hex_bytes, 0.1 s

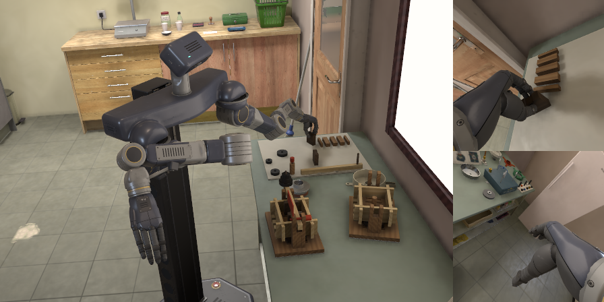R -234 757 912, 0 100 0, 34 0 -94, 96, tips 15 -12 123, 21 106 124, 4 106 125, -13 107 122, -28 104 102. L 375 1063 2096, 12 99 7, -85 14 -51, 17, tips 15 -30 125, 24 -62 126, 7 -63 126, -10 -40 66, -22 -39 59. Base. Camera 1908, -3 48 88, 100 7 0

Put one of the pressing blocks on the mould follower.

800800800800800800000800800800800800800800800800800800800800800800800800800800800800FC07FF7F47FC800800800800800800800800800800800800800800800
